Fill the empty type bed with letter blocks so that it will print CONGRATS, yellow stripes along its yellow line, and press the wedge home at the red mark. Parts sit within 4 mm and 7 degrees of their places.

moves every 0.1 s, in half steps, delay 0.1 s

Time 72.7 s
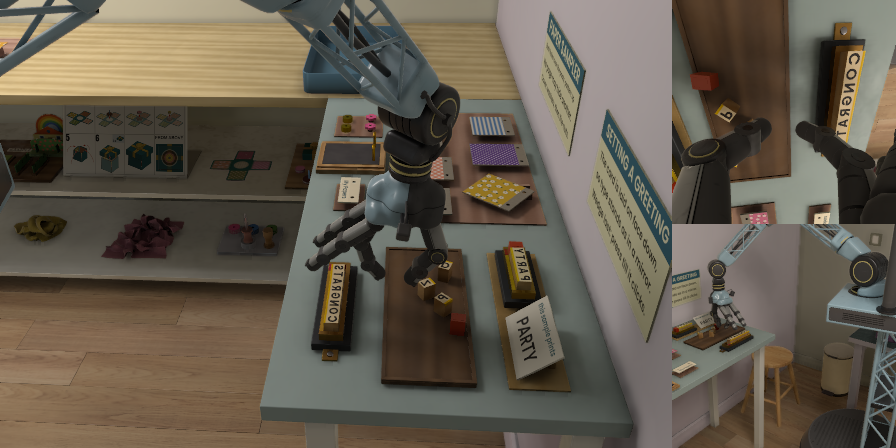C535 R522668455491600501402491516028t500473676i530624657m500524678r470624657e466523393

R592510440500512500500
R557508462
R526506483500504498500
hold
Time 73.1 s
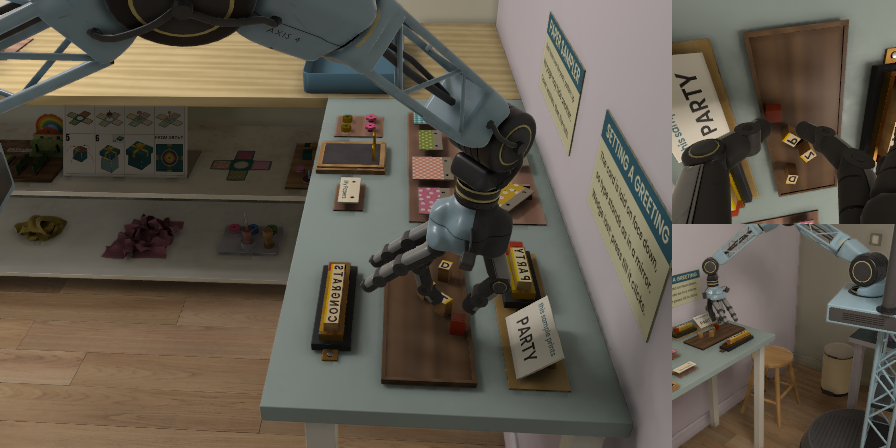C535 R540670444490600502403490524028t500473676i530624657m500524678r470624657e470533388

hold
hold
R500506500498494500500
R502514500498490500500
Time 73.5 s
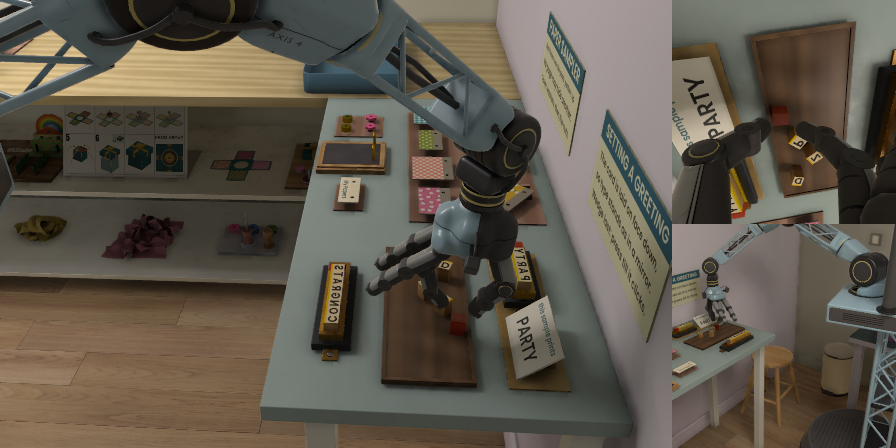C535 R542670443491600503404491525028t500473676i530624657m500524678r470624657e471533388

R502524500500492500500
R500530500
R500526498
R500520500t500503499m500499500
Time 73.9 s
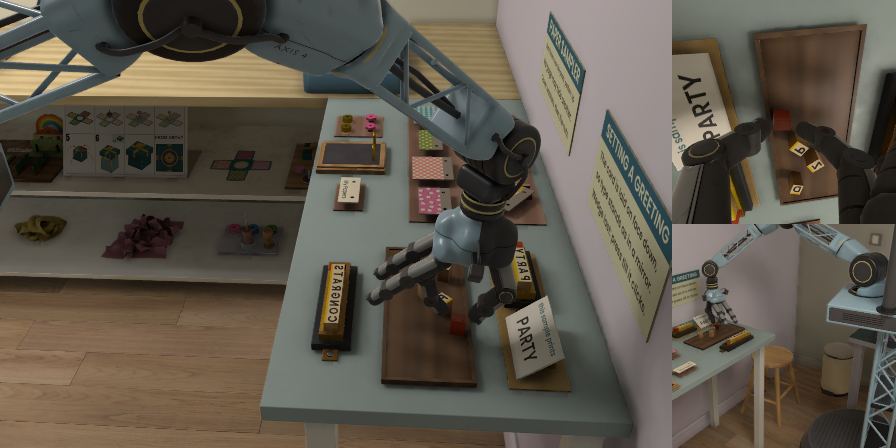C535 R542674443491600502402491520028t500473676i530624657m500524678r470624657e472536388

Rt500506499m500496500e502508496
R498504500
Rt500505500m500496500
Rt500505500m500496500
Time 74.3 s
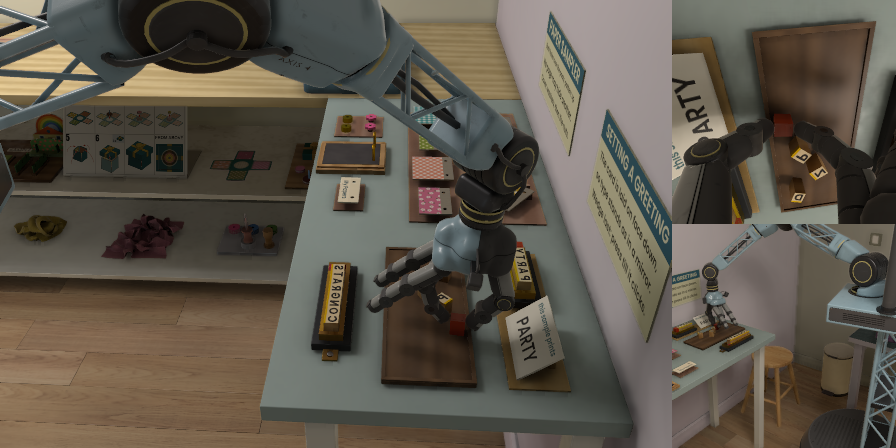C535 R542677443491600502402491520022t500477676i530624657m500522678r470624657e473538388

Rt500504499m500493498
Rt500515494i500494505m500476490r500495504
Rt500525488i500493506m500462479r500493506
R500498500t500528486i500492506m500458476r500493506
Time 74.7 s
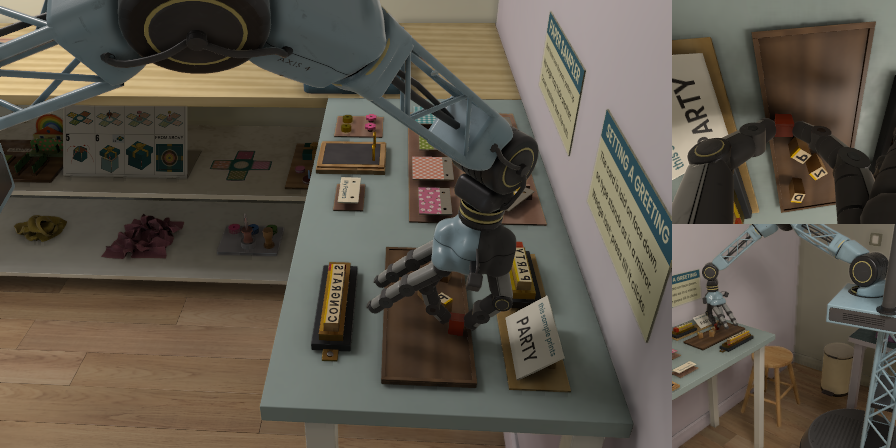C535 R542677443491600502402491520016t500479676i530622659m500519677r470622659e473538388

R500488500t500529486i500492506m500458476r500492506
R500476500t500528486i500492506r500492506
R500460500i500492505r500492506
R498450502i500492505r500492505
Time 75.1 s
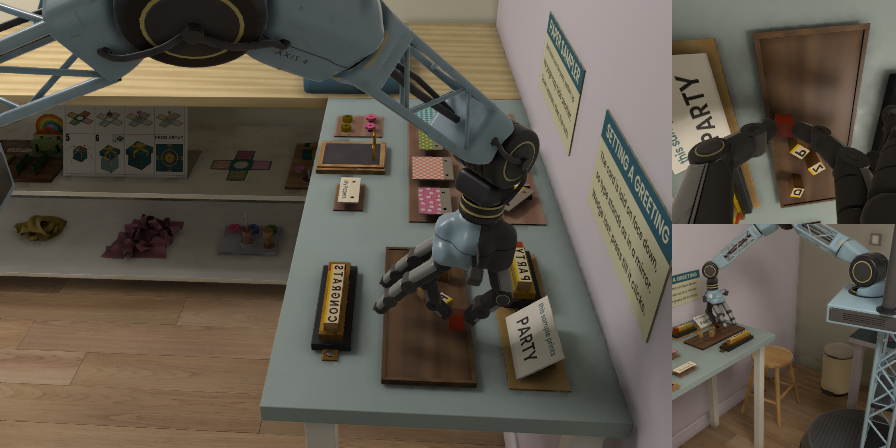C535 R542674443491600502402491520015t500480675i530612667m500519677r470613666e472537388

R490452510500498500500i500492505r500492505
R473462521500496500500i500492505r500493504
R445480543500494500500i500492505r500493504
R418492562500494500500i500492504r500494503
